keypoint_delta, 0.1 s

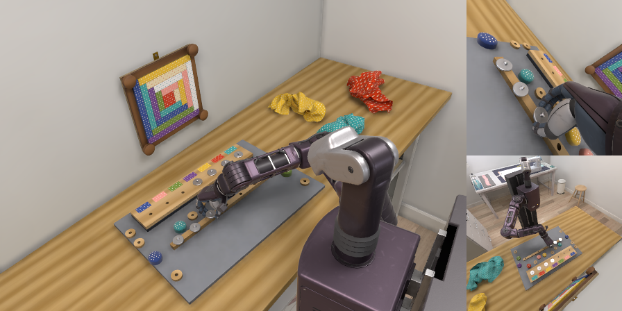R -142 843 773, -1 100 1, -88 -2 48, 28, tips 12 19 104, 20 59 105, 5 60 105, -8 34 54, -18 33 49. Base. Camera 881, -6 63 78, 100 9 0

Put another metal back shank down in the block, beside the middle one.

R499484501487501507513501493t500506499i500497500m500497499r500500498l500500498 B500500500
